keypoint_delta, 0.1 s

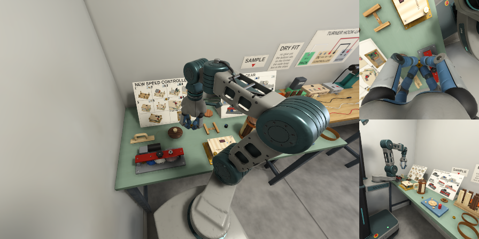R 57 462 420, -1 100 0, -84 -1 -54, 14, tips 0 -16 157, 17 0 157, 0 17 157, -17 0 158. Base. Camera 699, 0 71 70, 100 0 0

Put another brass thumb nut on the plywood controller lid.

R552518500489500494515500505t500507497i488500494m500488494r513500494 B500500500
